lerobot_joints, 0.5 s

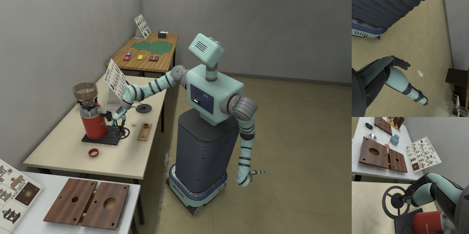R joints 61 38 -24 110 83 -131 94, 565 -156 956, 0 0 -100, 100 0 0, 6, tips 12 30 105, 17 49 106, 4 48 105. L joints -26 -1 22 84 29 -132 -24, -130 396 583, -89 44 7, 31 49 82, 81, tips 13 10 103, 18 -89 104, 3 -90 105. Torso joints 187. Base. Camera 837 597 1633, -52 -59 -62, -77 63 5
{"right_j1.pos": 61.1, "right_j2.pos": 38.2, "right_j3.pos": -24.1, "right_j4.pos": 109.6, "right_j5.pos": 83.0, "right_j6.pos": -130.6, "right_j7.pos": 94.0, "right_grip.pos": 7, "right_thumb_x.pos": 12.1, "right_thumb_y.pos": 29.6, "right_thumb_z.pos": 104.7, "right_index_x.pos": 17.1, "right_index_y.pos": 48.5, "right_index_z.pos": 106.1, "right_middle_x.pos": 3.8, "right_middle_y.pos": 47.6, "right_middle_z.pos": 105.3, "left_j1.pos": -26.3, "left_j2.pos": -1.3, "left_j3.pos": 22.3, "left_j4.pos": 83.7, "left_j5.pos": 28.9, "left_j6.pos": -132.1, "left_j7.pos": -24.4, "left_grip.pos": 100, "left_thumb_x.pos": 12.7, "left_thumb_y.pos": 10.3, "left_thumb_z.pos": 103.3, "left_index_x.pos": 17.8, "left_index_y.pos": -89.0, "left_index_z.pos": 104.3, "left_middle_x.pos": 3.5, "left_middle_y.pos": -89.5, "left_middle_z.pos": 105.2, "t1.pos": 187.5, "forward.pos": 0.0, "left.pos": 0.0, "turn_left.pos": 0.0}

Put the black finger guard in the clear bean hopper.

{"right_j1.pos": 73.4, "right_j2.pos": 47.9, "right_j3.pos": -19.9, "right_j4.pos": 102.9, "right_j5.pos": 102.3, "right_j6.pos": -140.2, "right_j7.pos": 98.9, "right_grip.pos": 0, "right_thumb_x.pos": 14.9, "right_thumb_y.pos": 47.6, "right_thumb_z.pos": 97.8, "right_index_x.pos": 16.5, "right_index_y.pos": 35.8, "right_index_z.pos": 101.2, "right_middle_x.pos": 4.1, "right_middle_y.pos": 41.7, "right_middle_z.pos": 102.4, "left_j1.pos": -26.3, "left_j2.pos": -1.3, "left_j3.pos": 22.3, "left_j4.pos": 83.6, "left_j5.pos": 28.9, "left_j6.pos": -132.0, "left_j7.pos": -24.4, "left_grip.pos": 100, "left_thumb_x.pos": 12.7, "left_thumb_y.pos": 10.3, "left_thumb_z.pos": 103.3, "left_index_x.pos": 17.8, "left_index_y.pos": -89.0, "left_index_z.pos": 104.3, "left_middle_x.pos": 3.5, "left_middle_y.pos": -89.5, "left_middle_z.pos": 105.2, "t1.pos": 187.8, "forward.pos": -0.3, "left.pos": -0.1, "turn_left.pos": 0.0}
